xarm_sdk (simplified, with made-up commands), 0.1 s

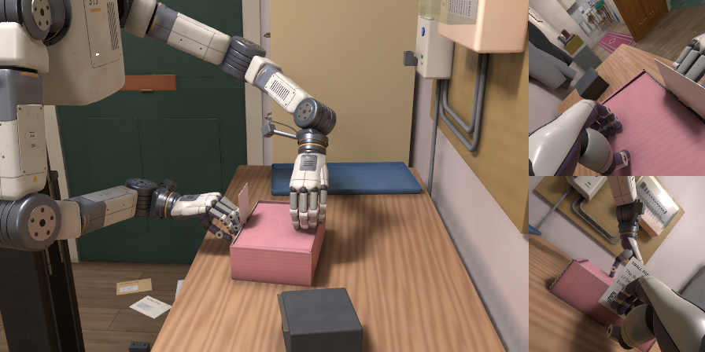R 376 -11 815, 67 -6 -74, 74 -8 67, 21, tips 15 28 124, 21 65 126, 4 64 125, -12 66 122, -28 68 109. L 528 -32 860, 1 0 -100, 11 99 0, 33, tips 15 -23 125, 21 -73 125, 4 -69 125, -12 -70 121, -27 -72 110. Base. Camera 569 -1084 1331, -11 94 -34, 99 10 -2
right.set_servo_cartesian([375.5, -11.3, 814.7, 138.0, -0.3, 84.2])
right.set_gripper_position(187)
right.move_thumb(15.1, 28.4, 124.2)
right.move_index(21.3, 65.4, 125.6)
right.move_middle(4.1, 63.6, 124.8)
right.move_ring(-12.3, 65.7, 121.5)
right.move_little(-27.6, 67.9, 109.1)
left.set_servo_cartesian([527.6, -32.4, 859.6, -180.0, 0.6, 173.7])
left.set_gripper_position(289)
left.move_thumb(14.5, -23.2, 124.5)
left.move_index(21.0, -72.6, 125.5)
left.move_middle(3.7, -69.1, 125.3)
left.move_ring(-12.3, -69.8, 121.5)
left.move_little(-27.0, -72.2, 109.6)
base.move(0.0, 0.0, 0.0)

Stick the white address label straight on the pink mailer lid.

right.set_servo_cartesian([377.8, -11.7, 814.3, 138.1, -0.3, 84.2])
right.set_gripper_position(202)
right.move_thumb(14.5, 28.0, 124.2)
right.move_index(21.6, 65.9, 125.2)
right.move_middle(4.1, 67.6, 125.8)
right.move_ring(-12.2, 66.1, 121.2)
right.move_little(-27.5, 68.0, 109.1)
left.set_servo_cartesian([527.1, -30.5, 864.7, -180.0, 0.4, 173.6])
left.set_gripper_position(326)
left.move_thumb(15.5, -19.2, 125.5)
left.move_index(21.0, -70.5, 125.5)
left.move_middle(3.2, -71.9, 126.3)
left.move_little(-27.1, -72.1, 109.6)
base.move(-0.2, -0.1, 0.0)
